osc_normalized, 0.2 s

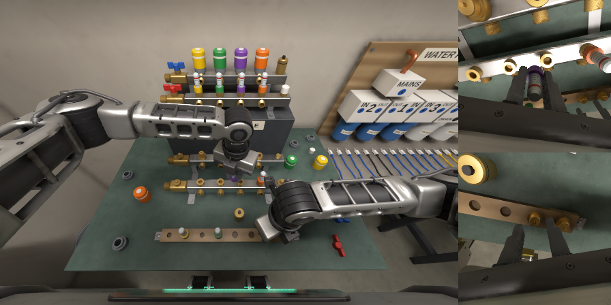R 223 -118 860, 0 0 -100, 43 -90 0, 33. L 369 -16 914, 0 1 -100, -42 -91 -1, 23. Base. Head 0 50. Camera 117 0 1332, 64 0 -77, 0 -100 0

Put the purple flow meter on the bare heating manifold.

[-0.003, -0.001, 0.000, 0.000, 0.000, 0.000, 0.40, 0.020, -0.115, -0.024, 0.000, 0.000, 0.000, 0.99, 0.000, 0.000, 0.000, 0.000, 0.000]
